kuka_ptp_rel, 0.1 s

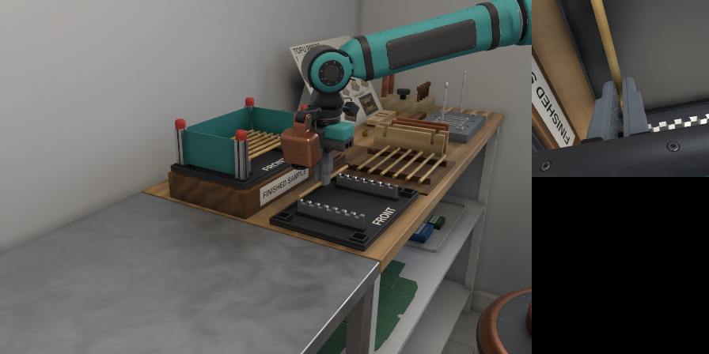R joints -52 9 93 0 77 -49, 486 543 64, 0 0 -100, -98 -19 0, 7. Base. Camera -117 1295 439, 67 -65 -36, -70 -71 -1

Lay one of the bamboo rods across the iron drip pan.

PTP_REL {A1 0.10, A2 0.12, A3 0.31, A4 0.37, A5 -0.36, A6 -0.43}
GRIP(0.0)
